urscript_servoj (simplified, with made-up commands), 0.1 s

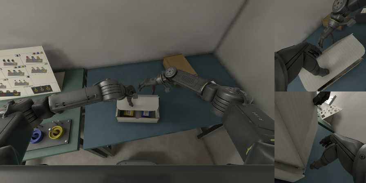R joints 56 24 -82 54 122 -48 -76, 550 -58 70, -7 21 -98, 20 96 19, 71, tips 12 -3 105, 18 81 105, 3 81 105, -10 81 102, -23 82 89. L joints 49 37 -75 120 32 -73 79, 432 21 177, -14 -26 -95, -98 14 11, 55, tips 13 -5 104, 18 -72 106, 4 -74 105, -10 -73 102, -23 -69 91. Torso joints 846. Base. Head 0 56. Camera 126 0 704, 56 0 -83, 0 -100 0
right: servoj([0.9807, 0.4186, -1.4314, 0.9423, 2.1238, -0.8299, -1.3199])
right: rq_move(32)
right: set_thumb([0.012, -0.003, 0.105])
right: set_index([0.018, 0.081, 0.105])
right: set_middle([0.003, 0.081, 0.105])
right: set_ring([-0.010, 0.081, 0.102])
right: set_little([-0.023, 0.082, 0.089])
left: servoj([0.8595, 0.6424, -1.3160, 2.1026, 0.5507, -1.2674, 1.3707])
left: rq_move(80)
left: set_thumb([0.013, -0.005, 0.104])
left: set_index([0.018, -0.072, 0.106])
left: set_middle([0.004, -0.074, 0.105])
left: set_ring([-0.010, -0.073, 0.102])
left: set_little([-0.023, -0.069, 0.091])
set_torso([0.846])
set_base([0.000, 0.000, 0.0000])
set_head([-0.0017, 0.9779])

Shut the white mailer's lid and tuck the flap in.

right: servoj([0.9801, 0.4104, -1.4307, 0.9329, 2.1245, -0.8374, -1.3275])
left: servoj([0.8483, 0.6404, -1.3214, 2.1128, 0.5144, -1.2728, 1.3893])
left: rq_move(83)
left: set_thumb([0.013, -0.005, 0.105])
left: set_middle([0.004, -0.073, 0.105])
left: set_little([-0.023, -0.070, 0.091])
